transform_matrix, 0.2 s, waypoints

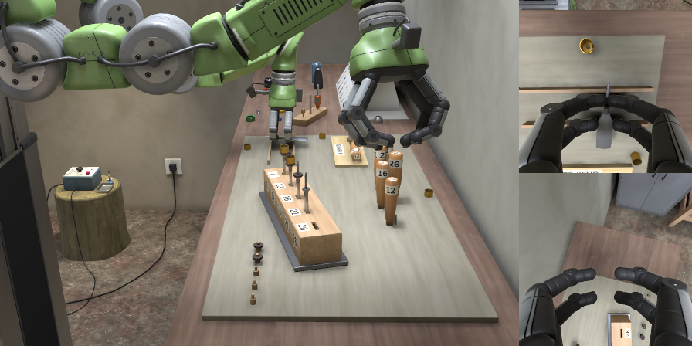R 593 -268 271, 11 -41 -91, -96 -26 0, 23, tips 18 -19 130, 18 19 131, -18 19 131, -18 -20 131. L 419 477 28, -6 0 -100, 3 100 0, 0, tips 18 10 130, 18 -6 131, -18 -17 130, -18 17 130. Base. Camera 472 -993 535, -7 92 -38, 100 6 -3
right matrix: 0.239 -0.965 0.110 0.593 -0.875 -0.263 -0.407 -0.268 0.422 0.001 -0.907 0.271; gripper: 0.023; thumb: 0.018 -0.019 0.130; index: 0.018 0.019 0.131; middle: -0.018 0.019 0.131; ring: -0.018 -0.020 0.131
left matrix: -0.998 0.030 -0.058 0.419 0.030 1.000 0.002 0.477 0.058 0.000 -0.998 0.028; gripper: 0.000; thumb: 0.018 0.010 0.130; index: 0.018 -0.006 0.131; middle: -0.018 -0.017 0.130; ring: -0.018 0.017 0.130
base: 0.000 0.000 0.000

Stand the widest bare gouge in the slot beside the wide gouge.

right matrix: 0.239 -0.965 0.110 0.592 -0.875 -0.263 -0.406 -0.268 0.420 0.001 -0.907 0.272; gripper: 0.022; thumb: 0.018 -0.019 0.131; middle: -0.018 0.019 0.130; ring: -0.018 -0.019 0.131
left matrix: -0.998 0.030 -0.059 0.418 0.030 1.000 0.001 0.476 0.059 -0.001 -0.998 0.036; thumb: 0.018 0.005 0.127; index: 0.018 0.002 0.126; middle: -0.018 -0.008 0.126; ring: -0.018 0.009 0.126
